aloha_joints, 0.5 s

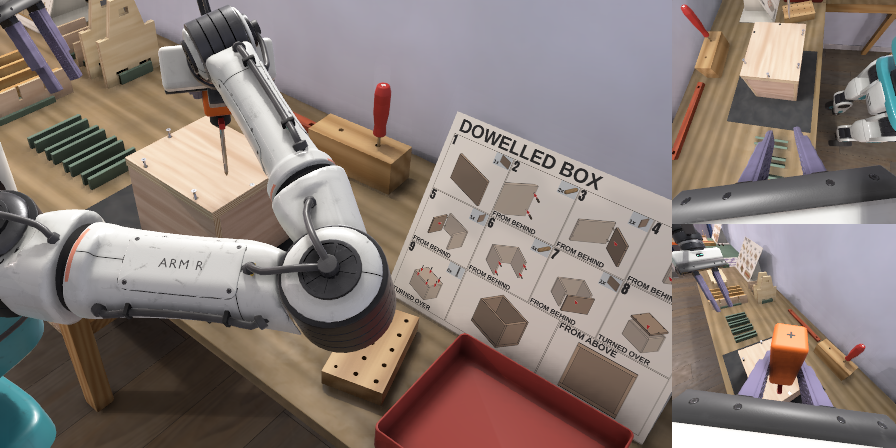R joints 105 74 -80 132 95 -56 19, 450 -148 322, 55 55 -62, 71 -71 0, 42. L joints 126 57 -119 106 125 -67 -43, 452 189 231, 7 -43 -90, -99 -14 -1, 37. Torso joints 408. Base. Camera -192 -743 812, 65 40 -65, 54 -84 1
[2.203, 1.001, -2.072, 1.848, 2.189, -1.178, -0.742, 0.29, 1.832, 1.287, -1.398, 2.299, 1.652, -0.971, 0.325, 0.33, 0.408, 0.000, 0.000, 0.000]

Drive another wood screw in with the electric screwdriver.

[2.203, 1.002, -2.072, 1.849, 2.188, -1.178, -0.742, 0.29, 1.797, 1.287, -1.392, 2.196, 2.033, -0.970, -0.213, 0.25, 0.408, 0.000, 0.000, 0.000]
